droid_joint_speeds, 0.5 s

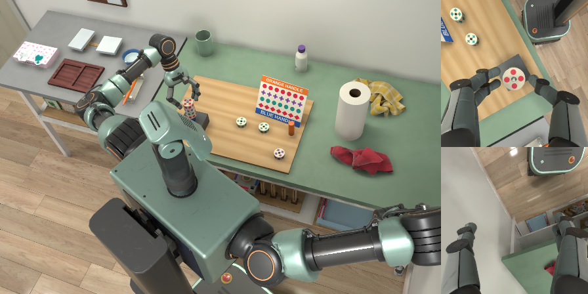R joints -46 136 124 91 -29 -37, 374 -356 154, 0 0 -100, 0 100 0, 126, tips 0 -75 146, 12 74 147, -12 74 147. L joints 5 63 91 82 -98 -8, 416 469 178, -6 -33 -94, -98 18 0, 47, tips 0 33 145, 12 -31 146, -12 -31 146. Torso joints 720. Base. Camera -185 -492 1516, 33 45 -83, 68 -72 -12

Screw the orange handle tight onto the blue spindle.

[0.00, 0.00, 0.00, 0.00, 0.00, 0.00, 0.00, 0.000, 0.000, 0.000, 0.000, 0.000, 0.000, 0.000, 0.000, 0.000, 0.16, -0.27, 0.26, -0.30, -0.08, 0.73, 0.63, 0.000, 0.000, 0.000, 0.000, 0.000, 0.000, 0.000, 0.000, 0.000, 0.000, 0.000, 0.000, 0.000]
